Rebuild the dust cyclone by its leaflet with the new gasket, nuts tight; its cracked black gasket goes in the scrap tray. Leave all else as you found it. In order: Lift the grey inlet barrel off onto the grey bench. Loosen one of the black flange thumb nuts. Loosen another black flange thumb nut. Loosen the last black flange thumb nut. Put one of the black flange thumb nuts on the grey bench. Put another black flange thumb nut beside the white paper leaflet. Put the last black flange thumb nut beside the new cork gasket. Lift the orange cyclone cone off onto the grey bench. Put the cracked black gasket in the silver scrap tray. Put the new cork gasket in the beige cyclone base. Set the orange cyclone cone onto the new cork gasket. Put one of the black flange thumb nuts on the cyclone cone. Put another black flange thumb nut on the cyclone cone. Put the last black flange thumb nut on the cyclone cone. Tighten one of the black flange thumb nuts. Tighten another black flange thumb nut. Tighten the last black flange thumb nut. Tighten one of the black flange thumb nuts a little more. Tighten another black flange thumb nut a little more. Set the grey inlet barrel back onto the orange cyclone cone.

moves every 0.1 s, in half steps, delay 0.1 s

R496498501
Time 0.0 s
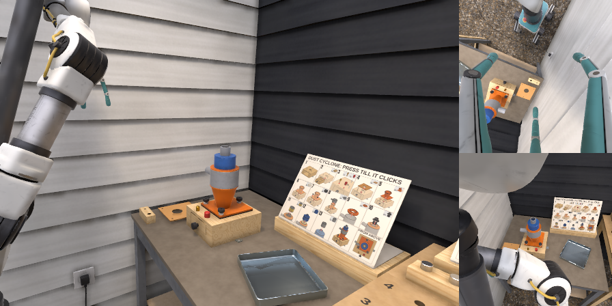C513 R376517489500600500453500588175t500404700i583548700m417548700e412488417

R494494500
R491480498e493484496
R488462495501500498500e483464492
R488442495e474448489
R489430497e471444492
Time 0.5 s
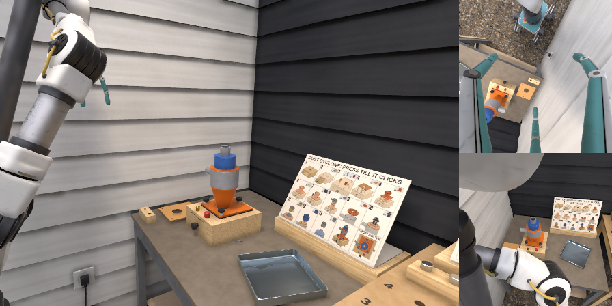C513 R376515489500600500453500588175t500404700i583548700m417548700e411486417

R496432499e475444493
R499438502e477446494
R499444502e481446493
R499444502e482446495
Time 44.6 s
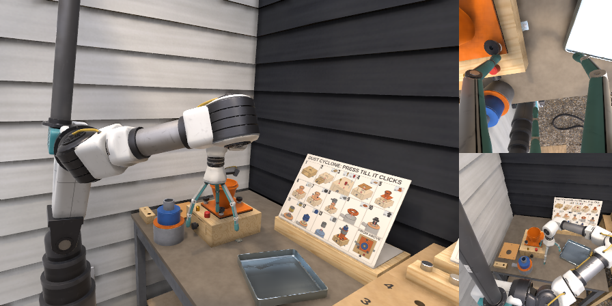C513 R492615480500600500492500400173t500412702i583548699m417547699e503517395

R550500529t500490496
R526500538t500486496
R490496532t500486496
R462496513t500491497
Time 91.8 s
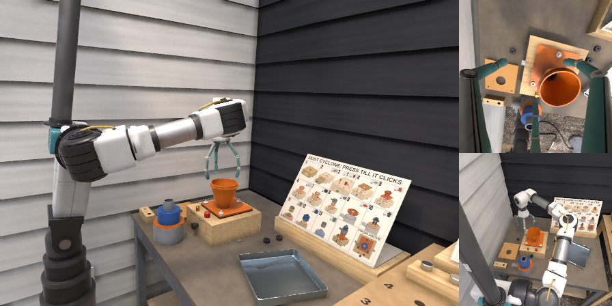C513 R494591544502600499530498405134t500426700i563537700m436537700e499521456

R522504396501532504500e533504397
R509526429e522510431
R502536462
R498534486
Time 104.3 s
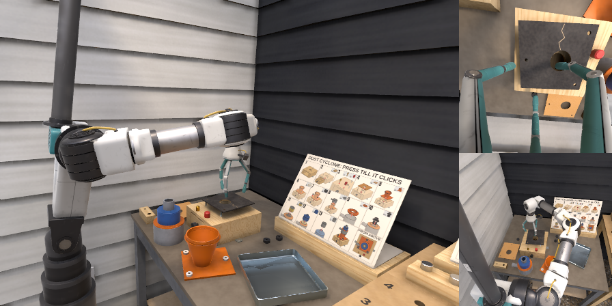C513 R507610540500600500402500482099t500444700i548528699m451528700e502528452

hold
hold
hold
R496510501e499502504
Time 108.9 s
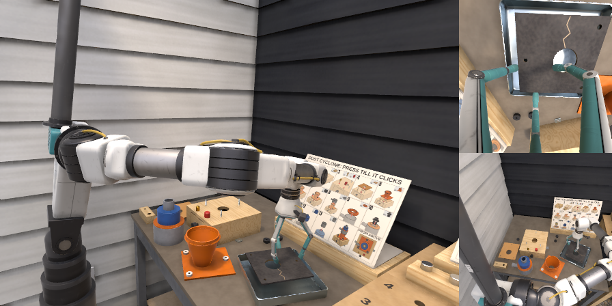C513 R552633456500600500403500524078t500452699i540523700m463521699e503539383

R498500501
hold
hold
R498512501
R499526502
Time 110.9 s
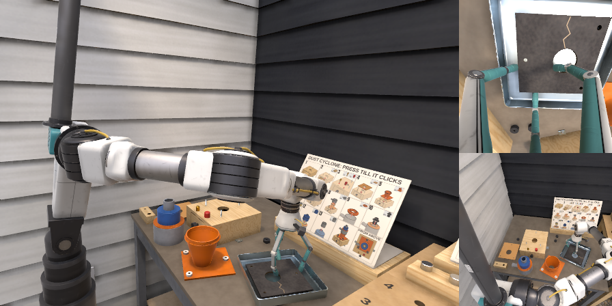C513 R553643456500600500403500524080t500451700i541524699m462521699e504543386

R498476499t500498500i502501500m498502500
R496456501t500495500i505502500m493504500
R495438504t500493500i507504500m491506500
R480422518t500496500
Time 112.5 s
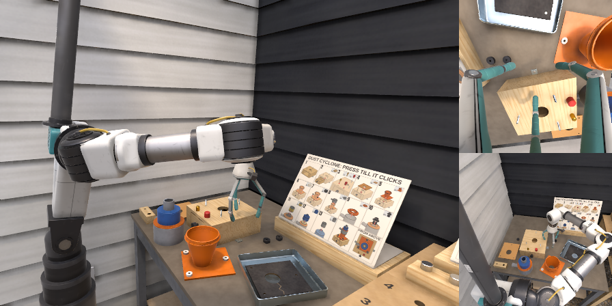C513 R515614496501600500401501514100t500444700i549528699m451528700e507528406

R393476614501486502500e497482611
R394484618501486502500
R399488621501486502500
R402496624502486499500
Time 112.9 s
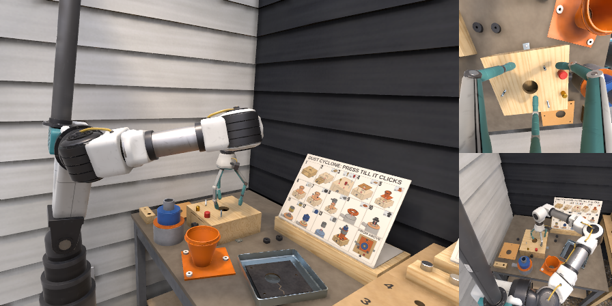C513 R499611514500600499400500506100t500444700i549528699m451528700e507525424

R402502624502486499500
R400510622502488499500
R399516621500488500500
R398524617500488500500
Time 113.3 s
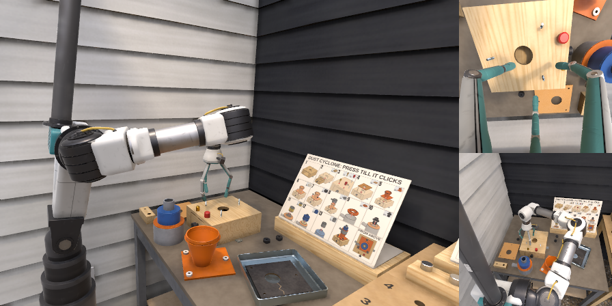C513 R485611533500600500400500499100t500444700i549528699m451528700e504525445

R398532615502488499500
R399544610502490499500e440528617
R400554608502490499500
R403564605502492499500
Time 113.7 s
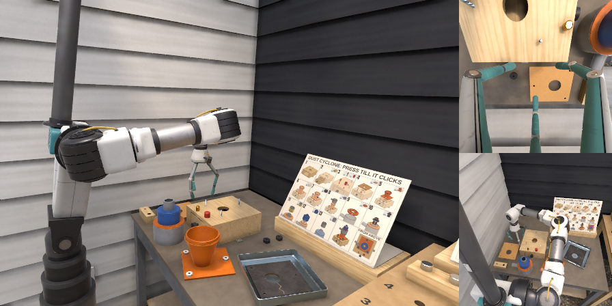C513 R469617551500600499400500493100t500444700i549528699m451528700e495528466

R406570600502492499500
R417576588
R432576574
R450566552
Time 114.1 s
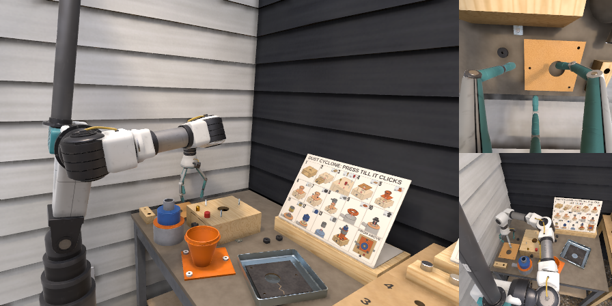C513 R456628567500600499401500489100t500444700i549528699m451528700e484535483

R470556532
R484538515
R493526506
R494514502
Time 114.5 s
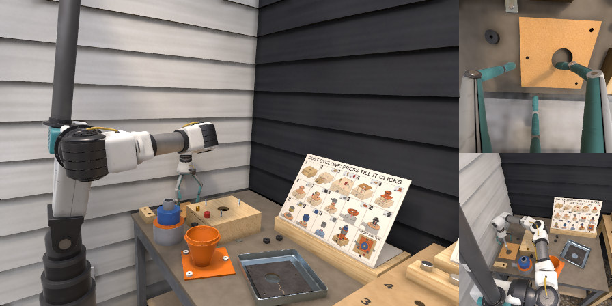C513 R451637572500600499401500489100t500444700i549528699m451528700e477542490

hold
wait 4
R499498498
hold
hold
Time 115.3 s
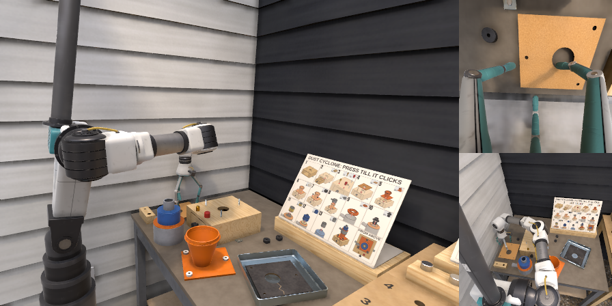C513 R451638573500600500401500489100t500444700i549528699m451528700e477543490

hold
hold
R499510498
R501518496
R503524495
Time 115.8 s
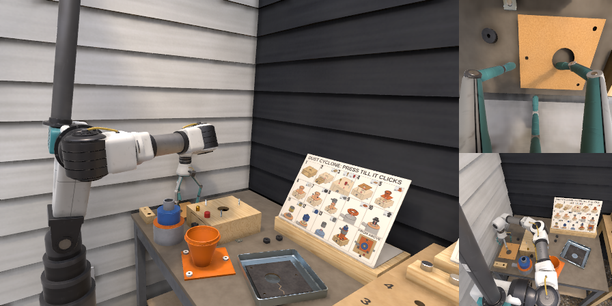C513 R451639572500600500401500489100t500444700i549528699m451528700e477543490

R501520496501500502500
R499514498
hold
hold
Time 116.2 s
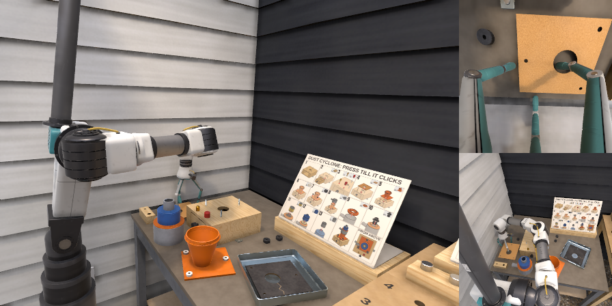C513 R451642572499600500401500489100t500444700i549528699m451528700e478546490

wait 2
R498496501499502498500t500506500i495497500m505498500
Rt500511500i490494500m509495500
Rt500512500i489494500m510494500
Rt500505500i491495500m510494500
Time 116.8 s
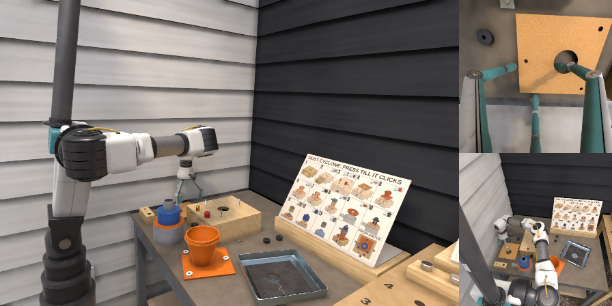C513 R451642572500600500401500489089t500450700i544525699m455526700e478546490

Ri496496500m503498500
Rt500506499i492493499m505497499
R498492499m504498499
R496484499t500509499i490492499m507497499
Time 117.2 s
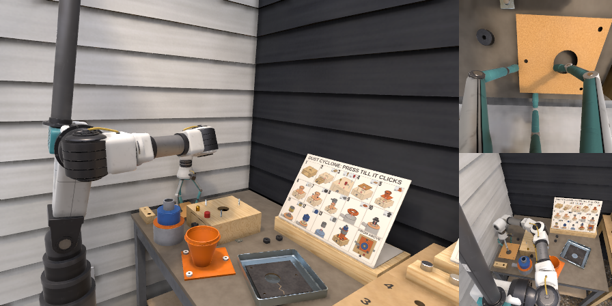C513 R451642572500600500401500490080t500453699i541524699m461522700e478546490

R496474499
R498468501m506497499
R502456499i491492499
R508442500
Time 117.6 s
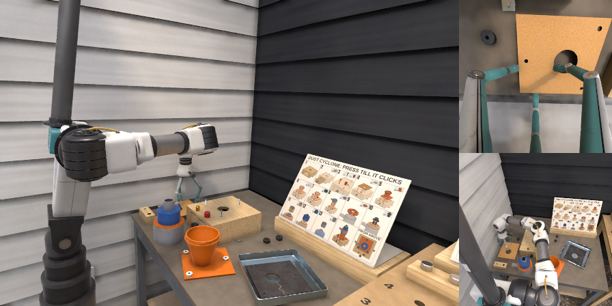C513 R451639572500600500401500490079t500454699i541524700m462522699e478544490

R518420503
R531400506
R552390500i491491498
R570392484
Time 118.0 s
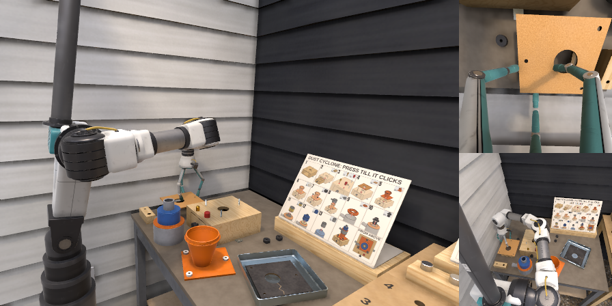C513 R455627572500600500401500490079t500454699i541524699m462522699e479538488

R588404466
R602418450
R610436435500498500500
R616450427
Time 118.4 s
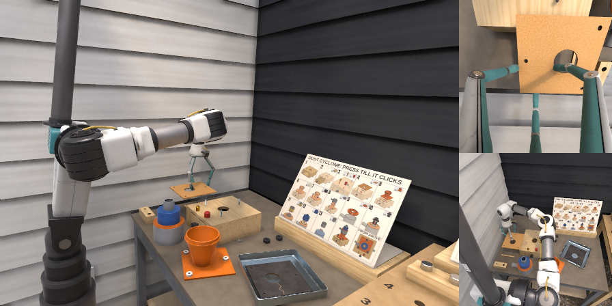C513 R469612567500600500401500490079t500454699i541524699m462522699e485530481

R619466422
R619474420
R619482420
R615488421i491491499m504497500
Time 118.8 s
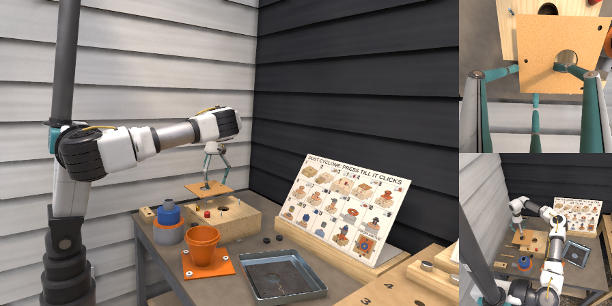C513 R487607555500600501401500489079t500454699i541524699m462522699e494527467

R601502431
R581516443
R553526462e516512470
R531530479498500499500
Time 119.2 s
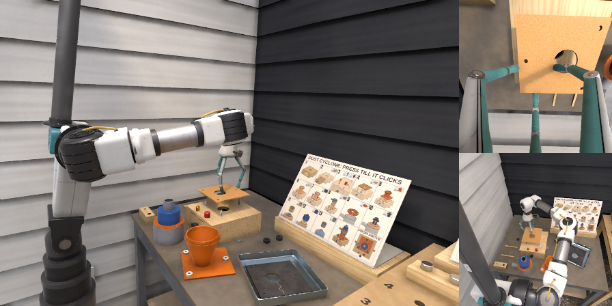C513 R503607544500600500401500489079t500454699i541524699m462522700e500528456

R512524490
R503518497
hold
R498504501
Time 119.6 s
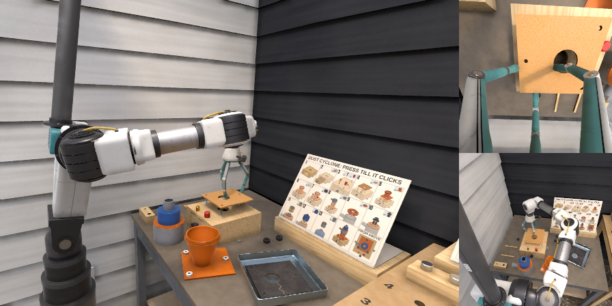C513 R506612542500600500401500489079t500454699i541524699m462522700e501529454

hold
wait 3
Ri491490499m503498499
hold
R496498501
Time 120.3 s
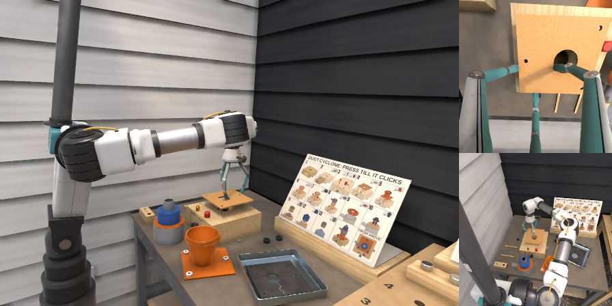C513 R506612542500600500401500489079t500454699i541524699m462522700e501529454

hold
hold
R496504501501502502500
R496512501501504502500
R496518501
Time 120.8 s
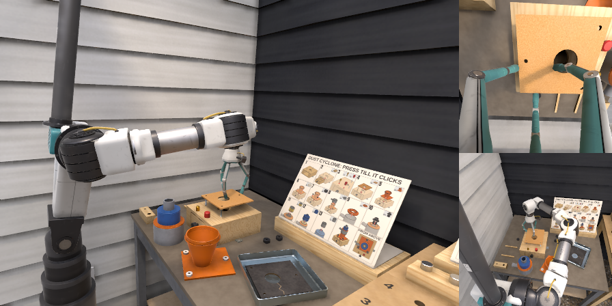C513 R506613542500600500401500489079t500454699i541524699m462522699e501530454

R496522501
R498524499
R498526499
R498526501
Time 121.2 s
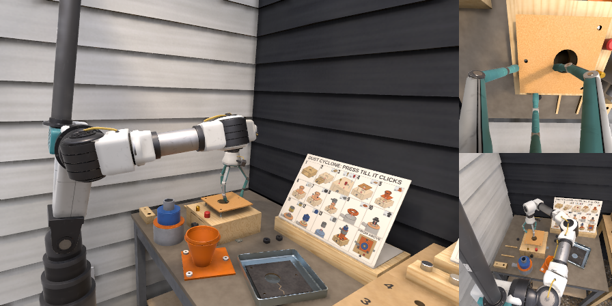C513 R506616542499600500400499490079t500454699i541524699m462522699e502532454

R498524501
R496520501
R496516501
R496510501
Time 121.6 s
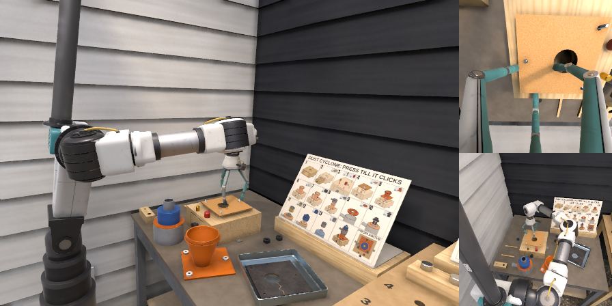C513 R506620543499600500400499490079t500454699i541524699m462522699e502534454

hold
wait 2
Rt500506499i493493499m502498500
Rt500502500i498498500m501499500
Rt500499500i501500500m499500500
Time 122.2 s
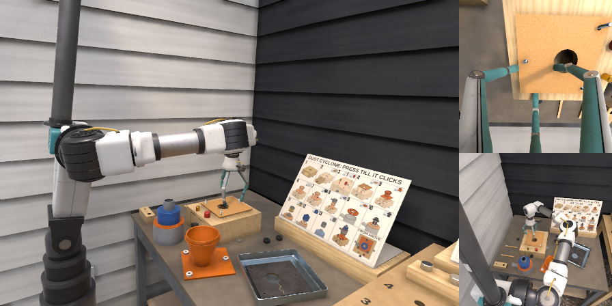C513 R506622543499600500400499490079t500454699i541524699m462522699e502535454

R498496499t500499500i501501500m499501500
R498490499t500498500i501501500m498501500
R498478499t500498500i502501500m497502500
R498462501t500495500i505502500m493504500
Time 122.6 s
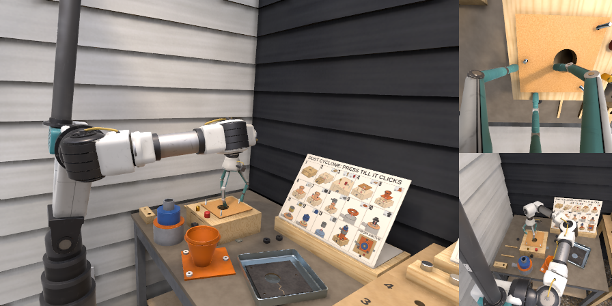C513 R506621542499600500400499490083t500452699i543525699m461523699e502534454

R497446497t500490500i509505500m489506500
R492440479t500486500i512507500m486508500
R487438454500496500500t500484500i514508500m485508500
R479450419500486500500t500483500i515509500m485508500
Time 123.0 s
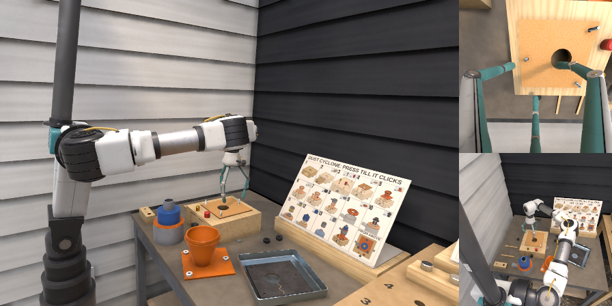C513 R506616542499600500400499490101t500443699i550529700m452528699e502531453

R470464390500474500500t500484500i515509500m486508500
R464476369500464500500i508505500
R460484360500454500500t500495500i503502500m495503500
R458488356498448501500
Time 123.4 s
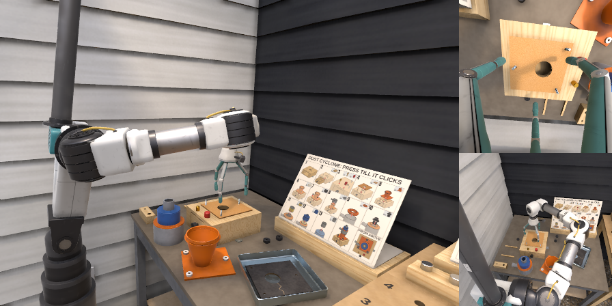C513 R502608527500600500402500480147t500420699i570541700m431540699e506527438

R457492356498444501500e509496366
R457494356498440501500
R457496356498440501500
R457496356498440501500
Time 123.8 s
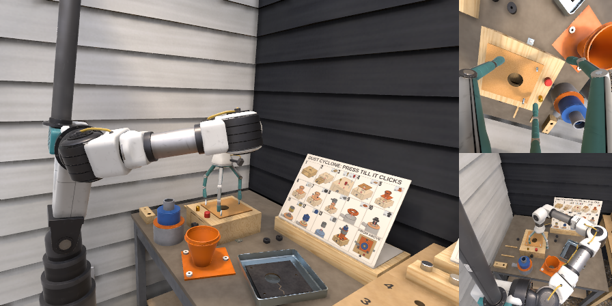C513 R497607508500600501410500456150t500419699i570541700m429541699e508526417

R457498356498444501500
R457500358498448501500
R458502360498454501500e464520361
R462512374498466501500
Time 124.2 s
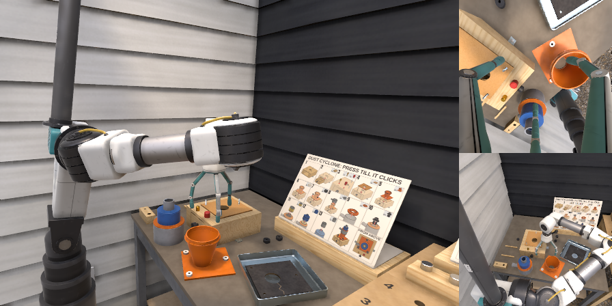C513 R489607482500600501431501428150t500418699i570541700m429541699e505528395

R467520393498478501500
R476528424
R484530453
R491526476
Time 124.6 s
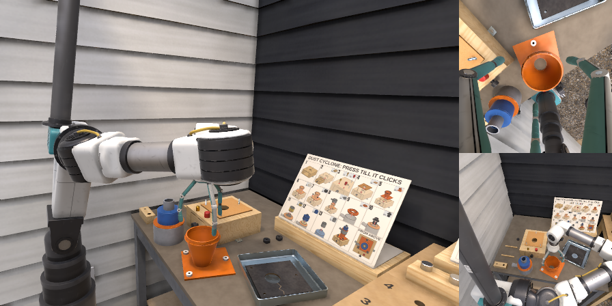C513 R484610464500600501443501418150t500418699i570541700m429541699e499532377

R493520491
R495512497
hold
hold
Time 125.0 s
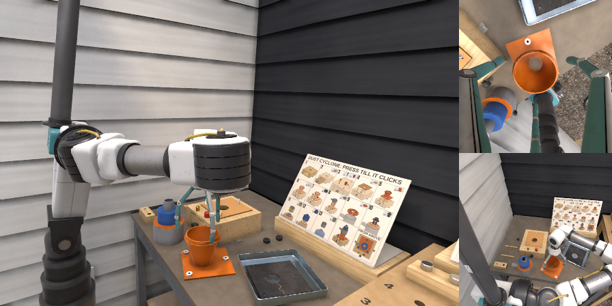C513 R483614461500600500443500418150t500418699i570541700m429541699e498534374

hold
hold
R498508501t500506500i496498500m505497500
R498518501t500511500i491495500m510494500
R498524501t500512500i490494500m511494500
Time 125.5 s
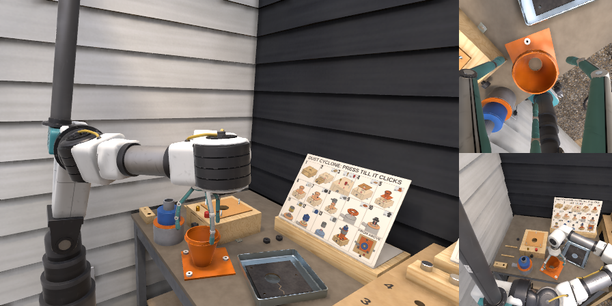C513 R483614461500600500443500418149t500419699i570541700m430541699e498534374

R498522501t500512500i490494500m511494500
R498514501499500498500t500512500i490494500m511494500
Rt500512500i490494500m511494500
Rt500511500i490494500m510494500
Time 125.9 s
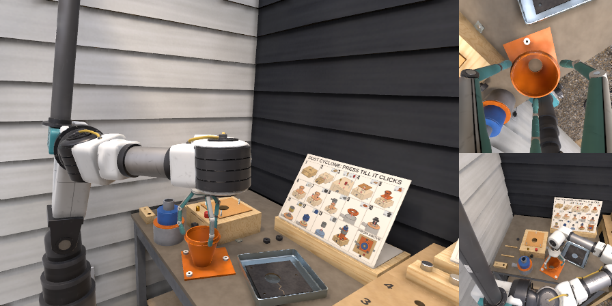C513 R483618461500600500443500418114t500437699i556532700m445532699e499535374

R496496501t500502500i498499500m504497500
R496492501t500507500i492495500m511493500
R496482499t500513500i485491500m518489500
R496468499t500515499i482490499m520488499
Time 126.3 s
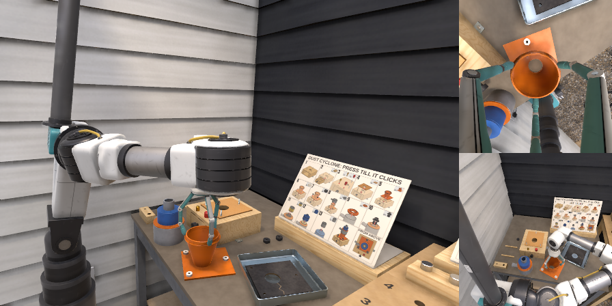C513 R483618461500600500443500418106t500441699i552530700m448530699e499535375

R496450495t500515499
R501426489500498500500
R509402487500494500500e482472472
R521382494500490500500m519487499
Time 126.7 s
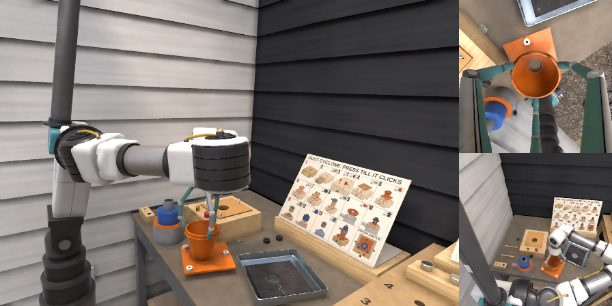C513 R483611460500600500444500417105t500442699i551530700m449530699e498534373

R530372510500486500500
R534380546500484500500
R532396582500482500500
R527418615500480500500e534448611
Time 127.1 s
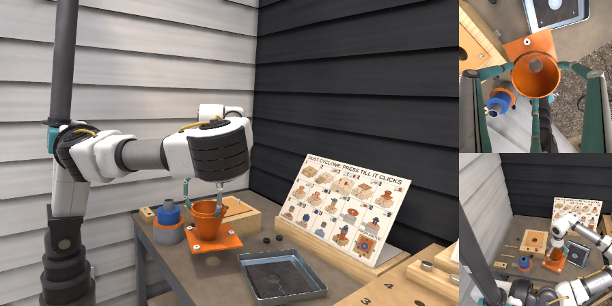C513 R488592462500600500450500413105t500442699i551530700m449530699e497528373

R522436635500478500500e533446630
R521452644499476498500
R518462649499476498500
R515474652501476498500
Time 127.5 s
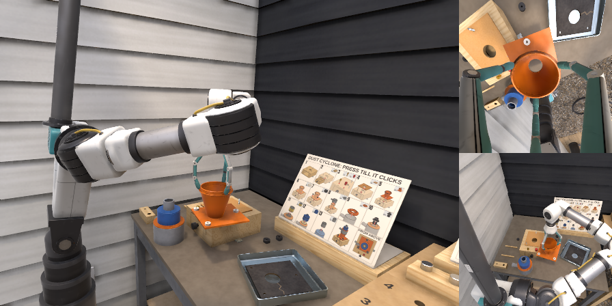C513 R493582483500600500460499408105t500442699i551530700m449530699e502519393

R515482654502478499500
R515488654502482499500
R516494649502484499500
R513504633501488498500e490496624
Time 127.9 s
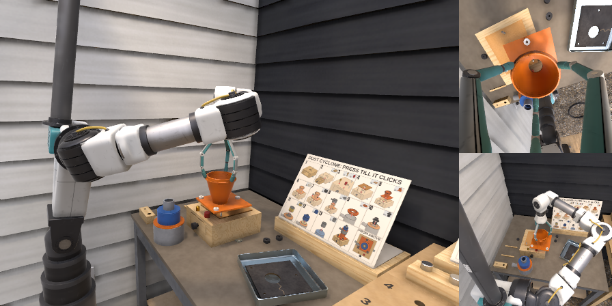C513 R496580507499600499471499404105t500442699i551530700m449530699e505516416

R510516614
R506526579
R504530549
R500526523
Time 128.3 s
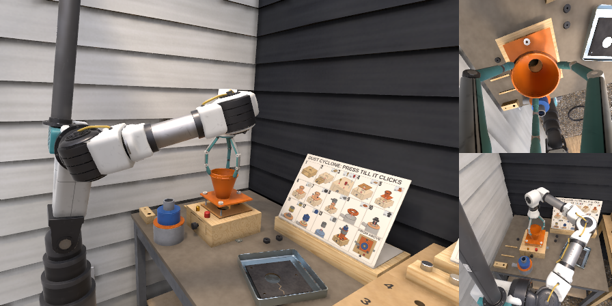C513 R498583524500600499476499403105t500442699i551530700m449530699e503515435

R498520509t500514500i482491499m518486499
R497510503502500499500
hold
hold
